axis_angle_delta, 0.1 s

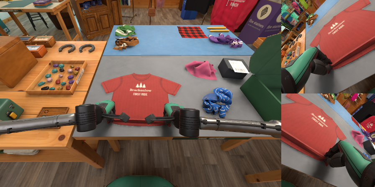R 381 -117 16, 0 1 -100, 100 -4 0, 0, tips 15 40 125, 22 52 126, 4 50 126, -12 47 122, -27 49 109. L 396 129 16, 1 0 -100, -100 5 -1, 0, tips 15 -36 125, 21 -50 126, 4 -48 126, -12 -47 122, -27 -49 109. Base. Head 0 43. Camera 132 0 498, 65 0 -76, 0 -100 0

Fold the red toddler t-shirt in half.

right position: 0.1 -0.1 -0.3; rotation: -0.62 0.62 -0.48 0.2; gripper: 0.0; thumb: 0.6 4.3 -2.5; index: -0.4 -2.8 -1.4; middle: 0.1 -1.2 -0.7; ring: 0.0 0.0 0.0; little: 0.0 0.1 0.0
left position: 0.0 0.1 -0.3; rotation: 0.48 0.70 0.53 0.1; thumb: 0.6 -4.4 -2.6; index: -0.3 2.6 -1.3; middle: 0.2 1.2 -0.7; ring: 0.0 -0.1 0.0; little: 0.0 -0.1 0.0
